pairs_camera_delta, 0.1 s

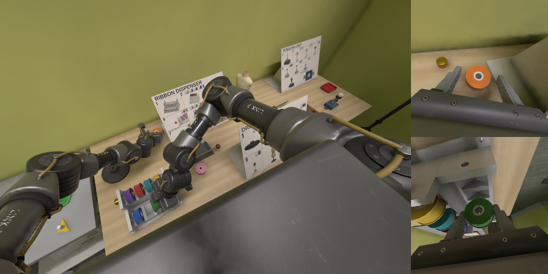R -198 269 591, -50 64 58, 50 76 -41, 57. L -297 -31 860, -7 -38 92, 100 -7 5, 77. Base. Camera 737, 0 -56 -83

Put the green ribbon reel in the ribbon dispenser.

R: position x=-1 y=+5 z=+9 grip=-10 | L: position x=-1 y=+2 z=+7 | base forward=+0 left=+0 turn_left=+0.0
